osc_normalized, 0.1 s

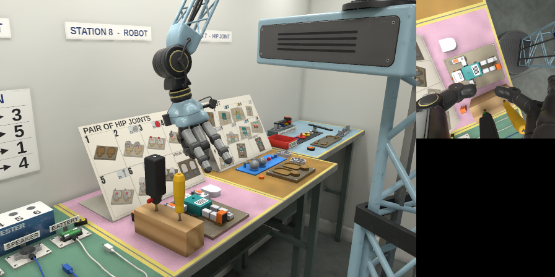R 456 228 194, -10 -23 -97, -99 -3 11, 34, tips 0 -30 158, 30 125 157, 0 27 160, -30 125 157. Camera -384 599 510, 87 -42 -27, -43 -90 1

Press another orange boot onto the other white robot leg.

[0.038, 0.061, 0.058, -0.017, -0.016, -0.113, 0.56, 0.000, 0.000, 0.000, 0.000, 0.000, 0.000, 0.000, 0.000, 0.000, 0.000, 0.000, 0.000]
